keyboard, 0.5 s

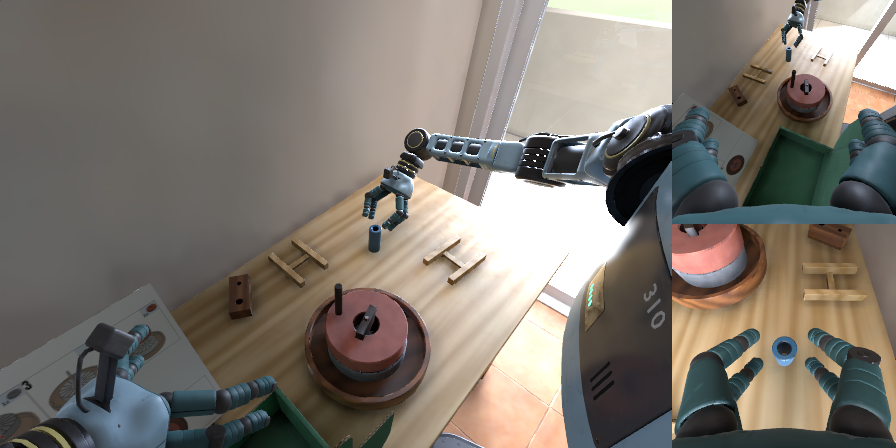R 96 630 699, -50 70 -51, -72 0 70, 50, tips 19 -33 131, 19 33 131, -19 33 131, -19 -32 131. L -156 363 168, 30 61 73, 93 0 -37, 112, tips 19 81 122, 19 -81 122, -19 -81 122, -19 81 122. Base. Camera 737, -2 68 73, 100 3 0

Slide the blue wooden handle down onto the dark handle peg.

R> a6 f13 s6
